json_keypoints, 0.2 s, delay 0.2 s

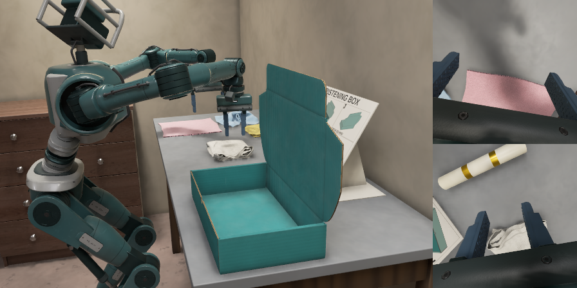R 499 -195 131, 0 0 -100, -99 16 0, 42. L 486 197 133, 0 0 -100, -100 -2 0, 110. Base. Camera 187 -1486 497, 18 94 -29, 98 -20 -4
{"right": {"points": [499.5, -194.2, 251.4, 529.9, -199.7, 131.3, 468.6, -189.7, 131.4]}, "left": {"points": [485.3, 196.5, 253.3, 420.5, 195.7, 133.2, 550.5, 197.8, 133.5]}, "base": [0.0, 0.0, 0.000]}

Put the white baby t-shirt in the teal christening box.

{"right": {"points": [507.1, -181.6, 251.9, 535.8, -189.4, 132.2, 480.4, -175.7, 131.6]}, "left": {"points": [475.1, 190.3, 253.2, 435.4, 184.1, 132.5, 519.7, 193.7, 134.0]}, "base": [-0.1, -0.1, 0.000]}
